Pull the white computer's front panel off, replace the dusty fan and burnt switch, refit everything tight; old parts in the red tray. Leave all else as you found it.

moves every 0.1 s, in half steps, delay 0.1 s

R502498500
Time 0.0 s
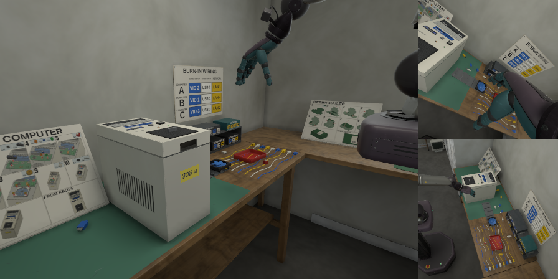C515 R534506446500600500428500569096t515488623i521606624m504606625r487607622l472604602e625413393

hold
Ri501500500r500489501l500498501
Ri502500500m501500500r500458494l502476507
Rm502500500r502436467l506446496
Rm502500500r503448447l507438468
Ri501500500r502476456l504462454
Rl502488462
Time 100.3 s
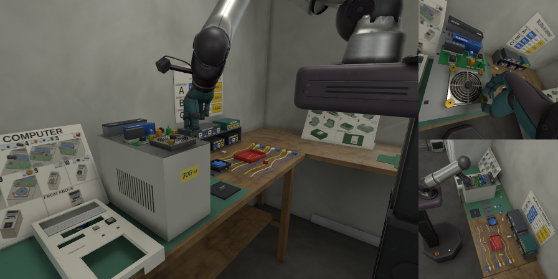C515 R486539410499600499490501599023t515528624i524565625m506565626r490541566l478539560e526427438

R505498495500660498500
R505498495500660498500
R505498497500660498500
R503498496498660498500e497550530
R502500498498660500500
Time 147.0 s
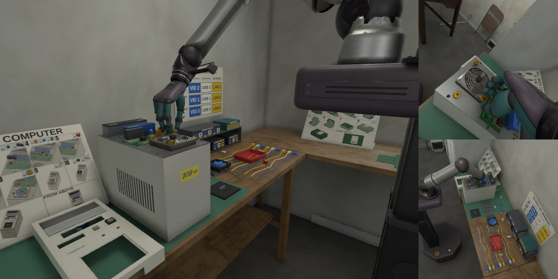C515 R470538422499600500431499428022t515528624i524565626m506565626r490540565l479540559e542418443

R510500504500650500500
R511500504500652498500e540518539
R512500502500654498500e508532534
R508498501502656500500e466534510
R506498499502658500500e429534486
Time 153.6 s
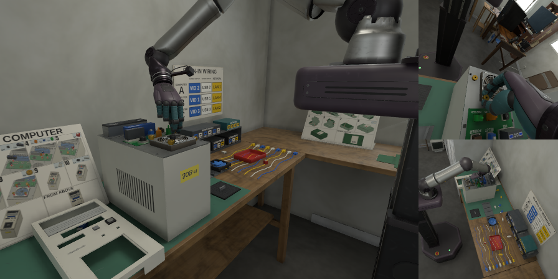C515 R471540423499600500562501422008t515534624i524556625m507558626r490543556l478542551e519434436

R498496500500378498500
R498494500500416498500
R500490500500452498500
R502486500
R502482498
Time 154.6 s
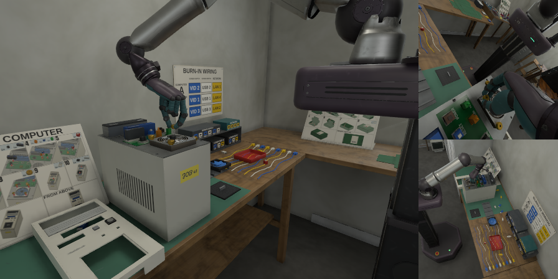C515 R471536423500600500598500479008t515535624i524556625m507558626r490543556l478542551e514433428

hold
hold
R506494501500524500500
R506490501500552500500
R510488502500590500500e529488531
R512488502500616502500t502515495i499495499m499493497
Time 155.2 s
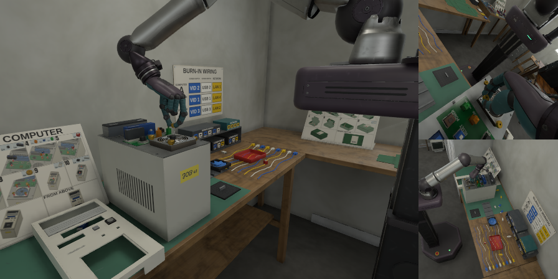C515 R471535423500600500593500464008t515535624i524556625m507558626r490543556l478542551e516433431

R515490505500634500500
R517492505498644502500
R519496505498648500500t502514495i498493497
R521496506498648502500
R521496506498648502500
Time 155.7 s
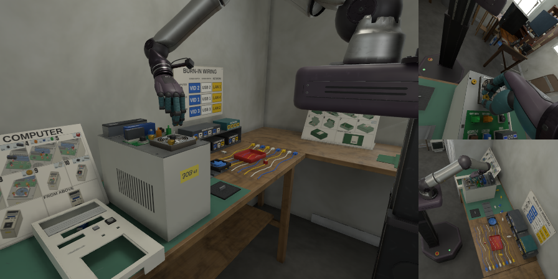C515 R473534424500600501529501404007t515536624i524557626m506558626r490543556l478542551e530424440

R521496506498648502500e591432512
R521498506498648502500
R521498508500648502500
R519500507500648500500
R519500507500648500500
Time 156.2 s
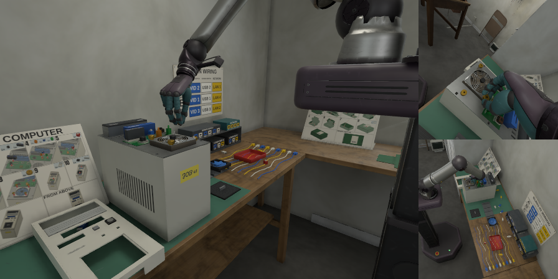C515 R476534424499600500436499423007t515536624i524557625m506558626r490543556l478542551e547412441

R520502503500644498500
R520502503500640498500e579542573
R518502503500640498500e547566577
R512502502502640500500e500572561
R506506501502628502500e459564536
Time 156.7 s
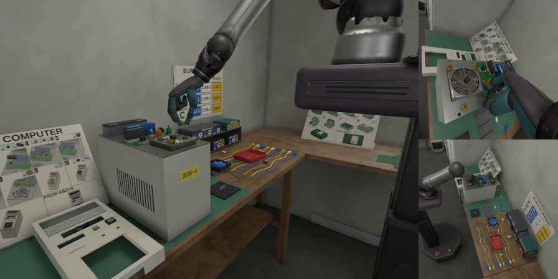C515 R478535425501600499400501510007t515536624i524557625m506558626r490543556l478542551e559418452

R504512499504610503500
R503522496504574503500
R503532496504542501500
R503538496502518500500
R504540499
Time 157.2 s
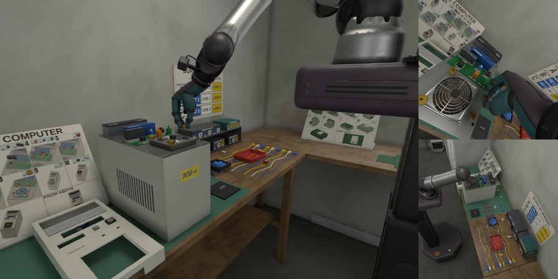C515 R478539425500600500423500564007t515536624i524557625m506558626r490543556l478542551e548427454

R504534501e483536513
R502528498
R502518498
hold
hold
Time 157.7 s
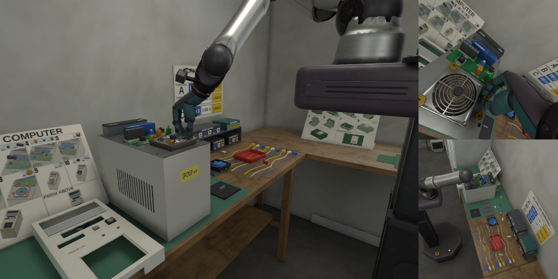C515 R478545425500600500424500565007t515536624i524557625m506558626r490543556l478542551e546432456

hold
hold
hold
R502500500t501508498i499496499m500495498
Rt500501500i500499500m500499500
Rt500498500i500502500m500502500
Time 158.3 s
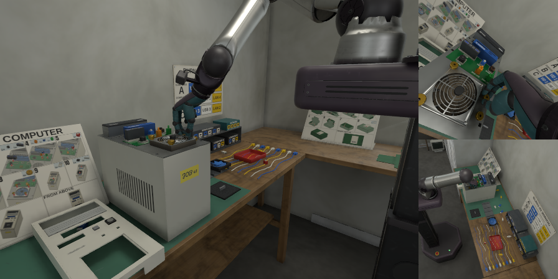C515 R478545425500600500424500565008t515535624i524557626m506558626r490543556l478542551e546432456

R502498500t500497500i500504500m500504500
R502486498t500493500i500509500m500509500r500499501l500499501
R502470498t500492500i500509500m500509500r500499502l500498504
R502452498t500495500i500506500m500505500r500498506l500499503
R502444498500504500500t500499500i499501500r500499504l501499506
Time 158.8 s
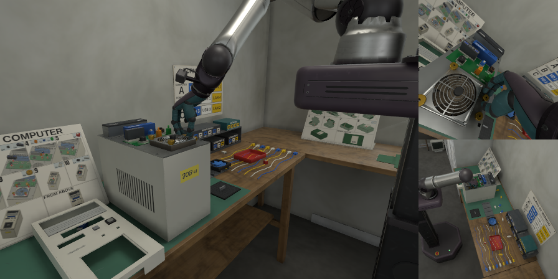C515 R478543425500600500424500565025t515527624i524566626m506567626r490542557l478540553e547429455

R499450496500524500500m500499500r500499507l501499504e500466478
R491462492500550500500r500499505l501499504e466488474
R481476482500586500500r500499503l500500502e423514466
R470484474500614500500r500500502e391532453
R462490463500632500500r500500501l500500501e372550441
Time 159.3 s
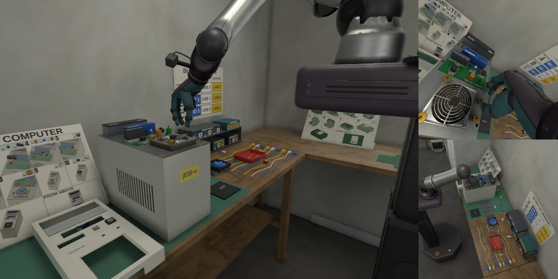C515 R476535424499600500446500584025t515527624i523566626m506567626r490540565l479539559e540427449

R457494456500640500500e369562435
R454496451500644498500e376572432
R452498449500644498500e388580434
R450498449500646498500
R452500451500644498500e417566431
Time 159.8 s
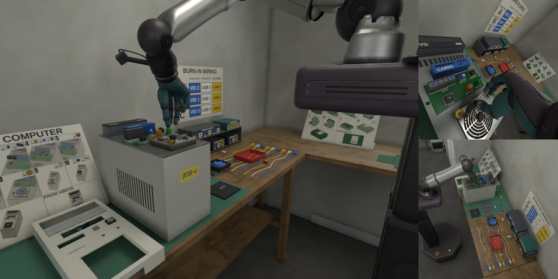C515 R467534416499600500537501593025t515527624i523566626m506567626r490540566l479539560e517440437

R457500456500644498500e434556438
R462498461500644500500
R471498471500644500500
R479500480500644502500
R488508490500642502500
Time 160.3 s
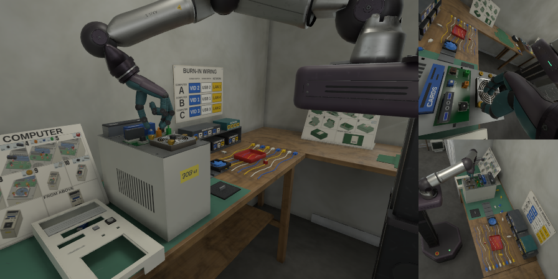C515 R459534408500600501598500520025t515527624i523566626m506567626r490540566l479539560e508450430

R496514497500640502500e530542562
R500526500498624500500
R504534503498602500500
R504532501498566502500
R504524501498536502500
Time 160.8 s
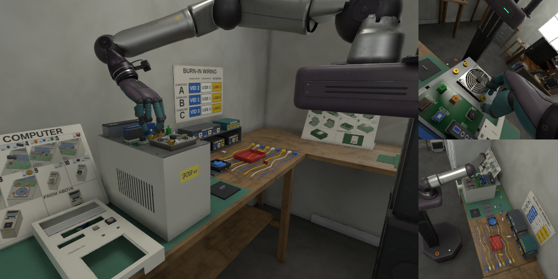C515 R457538407500600501580500440025t515527624i523566626m506567626r490540566l479539560e514457440

hold
hold
hold
hold
Rt500505500i500494500m500494500
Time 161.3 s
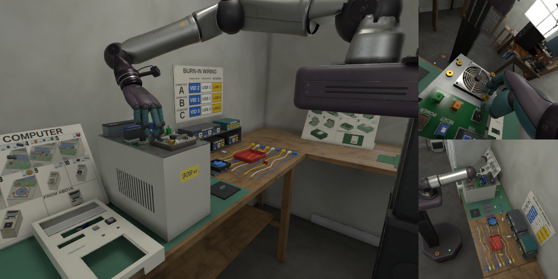C515 R457541407500600500573500432025t515527624i523566626m506567626r490540566l479539560e515458442

hold
Rt500505500i500494500m500494500
Rt500505500i500494500m500494500
Rt500504500i500494500m500494500
R504498501502494500500t500501500i500498499m500498499
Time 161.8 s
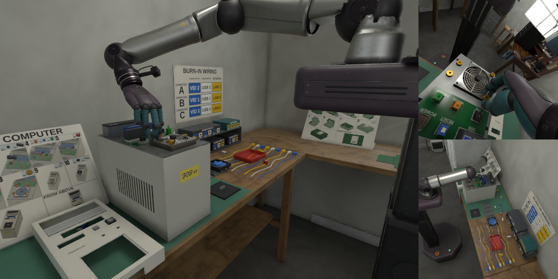C515 R457541407500600500573500432011t515533625i524559626m506559627r490540566l479539560e515458442

R502500500502470500500t501506498i499497498m500497498r500500499l500500499
R502500500500438500500t501512496i499495497m500495496r500500497l501500497
R502498498500400500500t502515495i499492497m500493496
R502498498500372500500m500493497r500500497
R502496498502352500500t500513496r500500497l501500497
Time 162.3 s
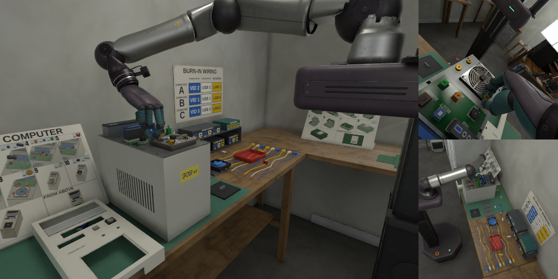C515 R457541407499600500595501470008t517535624i524557625m506558625r490540563l479539557e509458434

R504496501502344498500
R504496501502342498500r500500497
R504496501502340498500r500500497l500500498
R504496501502340498500
R504496501502340498500
